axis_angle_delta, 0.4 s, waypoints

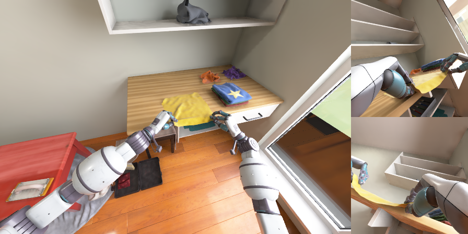R 746 -242 812, 73 64 -24, 22 11 97, 0, tips 20 46 154, 32 59 154, 6 65 156. L 695 9 831, 53 -53 -66, -65 24 -72, 0, tips 21 -48 154, 32 -63 155, 5 -58 154. Base. Head 0 46. Camera 229 0 1351, 69 0 -72, 0 -100 0

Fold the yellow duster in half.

right position: 0.5 0.1 1.4; rotation: -0.41 0.64 0.65 5.5; thumb: 0.5 3.4 -1.4; index: -0.4 -1.8 -0.8; middle: 0.1 -1.3 -0.7
left position: 0.4 0.1 1.1; rotation: 0.25 0.93 0.27 1.9; thumb: 0.4 -3.3 -1.4; index: -0.4 2.2 -1.0; middle: 0.1 0.8 -0.4
base: 0.0 0.0 0.0
head: 0.1 0.0
